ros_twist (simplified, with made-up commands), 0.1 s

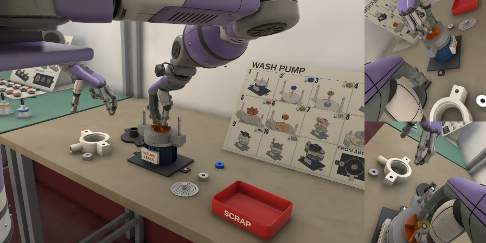R 467 1 126, 0 -1 -100, 31 95 -1, 14, tips 16 32 124, 24 60 124, 6 62 125, -10 42 56. L 418 222 122, 0 1 -100, -58 82 0, 96, tips 15 10 123, 23 -104 125, 6 -104 125, -10 -40 66. Base. Camera -167 -525 416, 77 55 -33, 59 -81 3

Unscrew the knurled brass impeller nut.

right_twist: {linear: {x: 0.002, y: -0.004, z: 0.001}, angular: {x: 0.02, y: -0.08, z: 1.49}}
right_gripper: {position: 0.000}
right_thumb: {thumb_x: 0.000, thumb_y: 0.000, thumb_z: 0.000}
right_index: {index_x: 0.000, index_y: 0.000, index_z: 0.000}
right_middle: {middle_x: 0.000, middle_y: 0.000, middle_z: 0.000}
right_ring: {ring_x: 0.000, ring_y: 0.000, ring_z: 0.000}
left_twist: {linear: {x: 0.000, y: 0.000, z: 0.000}, angular: {x: 0.00, y: 0.00, z: 0.00}}
left_gripper: {position: 0.096}
left_thumb: {thumb_x: 0.000, thumb_y: 0.000, thumb_z: 0.000}
left_index: {index_x: 0.000, index_y: 0.000, index_z: 0.000}
left_middle: {middle_x: 0.000, middle_y: 0.000, middle_z: 0.000}
left_ring: {ring_x: 0.000, ring_y: 0.000, ring_z: 0.000}
cmd_vel: {linear: {x: 0.000, y: 0.000}, angular: {z: 0.00}}
